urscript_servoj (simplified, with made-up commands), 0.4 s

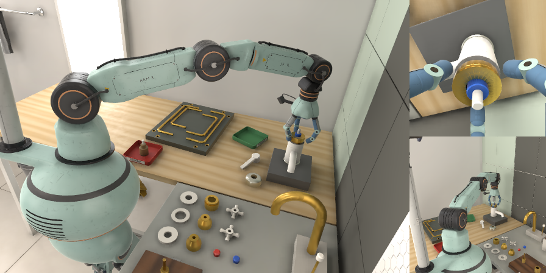R joints 61 67 32 5 79 -12, 333 -617 154, 0 1 -100, 65 -76 -1, 60, tips 0 -38 146, 33 19 146, -33 19 147. Torso joints 301. Base. Camera -609 -526 696, 81 22 -54, 29 -96 4
servoj([1.0658, 1.1754, 0.5526, 0.0950, 1.3717, -0.2149])
rq_move(147)
set_thumb([0.000, -0.038, 0.146])
set_index([0.033, 0.019, 0.146])
set_middle([-0.033, 0.019, 0.147])
set_torso([0.301])
set_base([0.000, 0.000, 0.0000])

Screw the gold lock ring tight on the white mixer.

servoj([1.0632, 1.1702, 0.5641, 0.0884, 1.3634, -1.1011])
rq_move(146)
set_thumb([0.000, -0.039, 0.146])
set_index([0.034, 0.020, 0.146])
